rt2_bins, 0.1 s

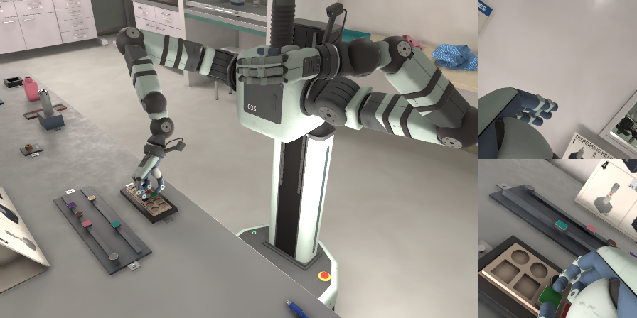R 458 -123 21, 3 35 -94, 100 -9 0, 8, tips 15 24 91, 15 52 92, 6 37 56, -8 35 50. L 421 214 479, 37 -93 -4, -93 -37 -2, 81, tips 13 10 103, 18 -89 104, 3 -89 105, -11 -90 102. Base. Camera 926 651 670, -63 -58 -52, -68 73 0

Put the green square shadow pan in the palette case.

0 129 127 127 128 128 128 232 128 127 130 128 129 129 128 128 128 128 128 128 128 128 128 128 128 128 0 128 128 128 128 128 128 128 128 128 128 128 128 128 128 128
